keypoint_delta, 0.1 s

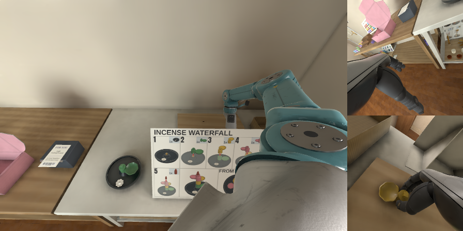R 323 582 499, 18 97 16, -22 20 -95, 23, tips 16 30 123, 23 68 125, 6 68 124. L -366 554 -161, 4 100 -4, 71 -6 -70, 96, tips 15 12 123, 21 -106 124, 4 -106 125. Base. Head -45 42. Camera 619, 0 67 75, 100 0 0

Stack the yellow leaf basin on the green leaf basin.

R500479500497503485503497515t501515495i499491498m499491497 L500500500 B500500500 E501500
